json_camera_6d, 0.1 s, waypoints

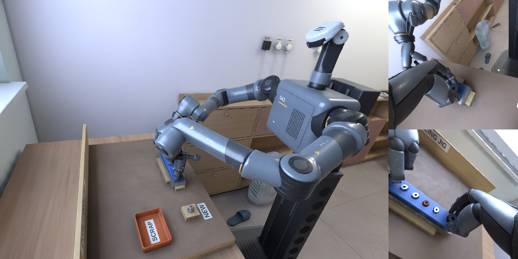R -133 79 980, -11 88 46, -91 10 -40, 22, tips 18 27 123, 25 65 124, 6 65 124, -13 40 64. L -61 167 829, -10 88 45, -16 44 -89, 21, tips 16 -28 123, 25 -66 124, 6 -65 124, -13 -40 61. Base. Camera 637, 12 -88 -46
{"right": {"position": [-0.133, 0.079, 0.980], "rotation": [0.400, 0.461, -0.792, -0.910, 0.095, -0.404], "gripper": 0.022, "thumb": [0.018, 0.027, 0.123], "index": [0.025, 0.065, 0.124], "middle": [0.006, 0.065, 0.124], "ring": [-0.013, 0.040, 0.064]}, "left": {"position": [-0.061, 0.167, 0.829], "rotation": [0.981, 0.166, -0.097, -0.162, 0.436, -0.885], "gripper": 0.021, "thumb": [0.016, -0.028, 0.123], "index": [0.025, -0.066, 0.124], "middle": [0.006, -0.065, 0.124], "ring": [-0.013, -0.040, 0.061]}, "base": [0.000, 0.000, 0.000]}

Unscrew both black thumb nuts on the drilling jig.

{"right": {"position": [-0.134, 0.077, 0.980], "rotation": [0.857, 0.317, -0.406, -0.502, 0.340, -0.795], "gripper": 0.007, "thumb": [0.018, 0.036, 0.122], "index": [0.025, 0.060, 0.123], "middle": [0.006, 0.060, 0.123], "ring": [-0.013, 0.040, 0.061]}, "left": {"position": [-0.060, 0.166, 0.829], "rotation": [0.890, -0.117, 0.440, 0.442, 0.452, -0.774], "gripper": 0.006, "thumb": [0.017, -0.037, 0.121], "index": [0.025, -0.062, 0.123], "middle": [0.006, -0.062, 0.123], "ring": [-0.013, -0.041, 0.057]}, "base": [0.000, 0.000, 0.000]}
